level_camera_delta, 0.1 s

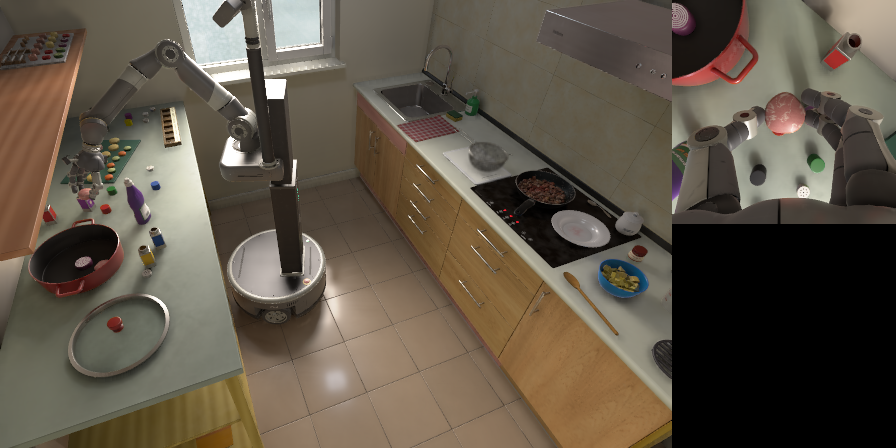R -1008 986 1245, -32 89 -33, -81 -7 58, 51, tips 0 -37 176, 30 31 177, 0 37 178, -30 100 174. Base. Camera 1122, 0 68 73, 100 0 0

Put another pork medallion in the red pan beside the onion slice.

R515501449500486504485t500504499i500500500m500494499r500500500 B500500500
